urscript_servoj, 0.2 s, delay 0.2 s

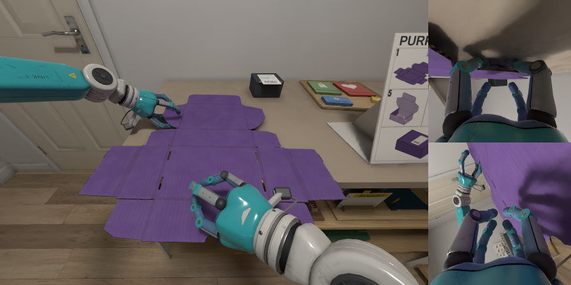R joints -26 -4 -35 116 -155 36 16, 311 22 58, 65 67 -36, -75 48 -45, 17, tips 0 -14 124, 17 0 124, 0 16 124, -16 0 124. L joints 52 34 -65 56 -72 29 82, 625 150 28, 44 -62 -65, 33 79 -52, 52, tips 0 33 123, 33 0 123, 0 -33 123, -33 0 123. Torso joints 505. Base. Head 0 41. Camera 160 0 306, 75 0 -66, 0 -100 0
servoj([-0.4567, -0.0765, -0.6097, 2.0255, -2.6981, 0.6270, 0.2791]) # right
rq_move(221) # right
set_thumb([0.000, -0.014, 0.124]) # right
set_index([0.017, 0.000, 0.124]) # right
set_middle([0.000, 0.016, 0.124]) # right
set_ring([-0.016, 0.000, 0.124]) # right
servoj([0.9161, 0.5914, -1.1330, 0.9753, -1.2638, 0.5034, 1.4314]) # left
rq_move(150) # left
set_thumb([0.000, 0.033, 0.123]) # left
set_index([0.033, 0.000, 0.123]) # left
set_middle([0.000, -0.033, 0.123]) # left
set_ring([-0.033, 0.000, 0.123]) # left
set_torso([0.505])
set_base([0.000, 0.000, 0.0000])
set_head([0.0004, 0.7193])

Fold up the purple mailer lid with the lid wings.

servoj([-0.2886, -0.1038, -0.5474, 1.8738, -2.6760, 0.5696, 0.2308]) # right
rq_move(255) # right
set_thumb([0.000, -0.007, 0.121]) # right
set_index([0.006, 0.000, 0.120]) # right
set_middle([0.000, 0.006, 0.120]) # right
set_ring([-0.006, 0.000, 0.120]) # right
servoj([0.9148, 0.5899, -1.1323, 0.9733, -1.2637, 0.5028, 1.4284]) # left
rq_move(148) # left
set_thumb([0.000, 0.034, 0.124]) # left
set_index([0.037, 0.000, 0.124]) # left
set_torso([0.504])
